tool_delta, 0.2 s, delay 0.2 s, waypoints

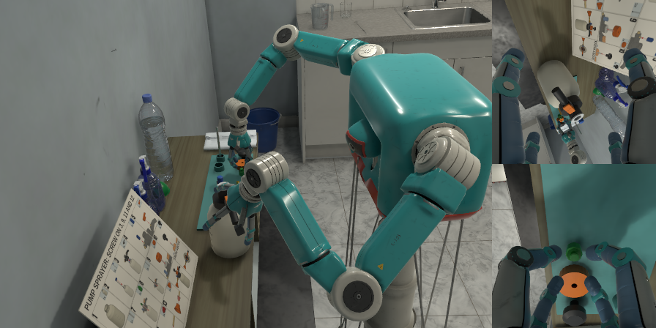R -91 915 1476, -1 100 -1, -67 0 74, 40, tips 0 -27 123, 26 0 123, 0 27 123, -26 0 123. L -87 691 883, -41 81 42, -79 -8 -61, 126, tips 0 72 123, 72 0 124, 0 -73 124, -73 0 123. Base. Camera 981, -4 53 85, 100 8 0

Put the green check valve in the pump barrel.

R500500535500500500482t500512500i488500500m500488500r512500500 L501501500500500501500t500501500i499500500m500500500r500500500 B500500500
